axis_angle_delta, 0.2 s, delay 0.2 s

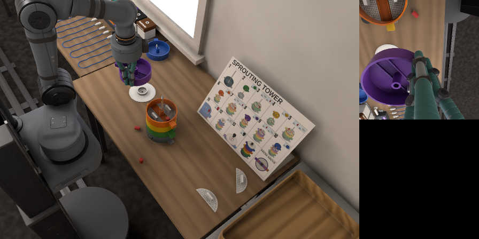R 367 87 249, 1 1 -100, -80 -60 -1, 7. Base. Camera -21 -618 1092, 41 44 -80, 79 -61 8

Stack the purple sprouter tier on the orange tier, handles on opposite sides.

position: 0.7 -7.5 1.4; rotation: -0.01 0.03 -1.00 17.2; gripper: 0.0
base: 0.0 0.0 0.0
